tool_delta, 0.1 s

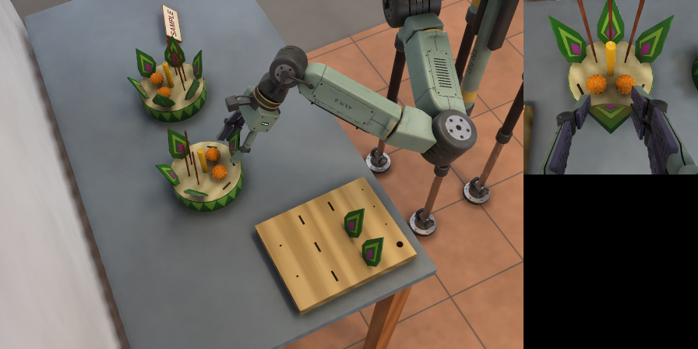R -139 1066 759, -55 81 -20, -33 0 94, 55. Base. Camera 1913, -6 84 54, 100 7 0

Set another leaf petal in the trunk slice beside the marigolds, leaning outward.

R495500507500500500499 B500500500
